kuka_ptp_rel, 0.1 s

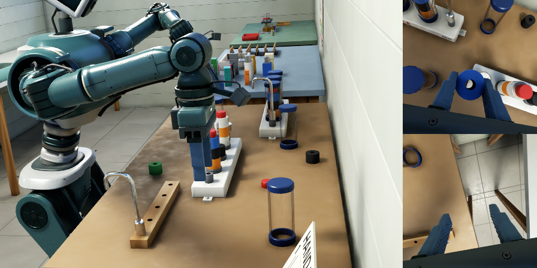R joints 103 61 -88 56 -92 103 -6, 503 -537 237, 2 0 -100, 1 -100 0, 58. L joints 129 66 -119 137 -103 78 80, 403 255 209, 48 8 -87, 15 -99 -1, 37. Torso joints 417. Base. Camera 694 -1429 588, -20 93 -30, 98 18 -8

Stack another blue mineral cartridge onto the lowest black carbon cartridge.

R: PTP_REL {A1 -0.01, A2 0.08, A3 0.01, A4 0.20, A5 0.01, A6 -0.02, A7 0.12}
L: PTP_REL {A1 -1.34, A2 -5.11, A3 1.05, A4 -0.07, A5 -0.04, A6 -0.71, A7 3.96}
L: GRIP(31.2)
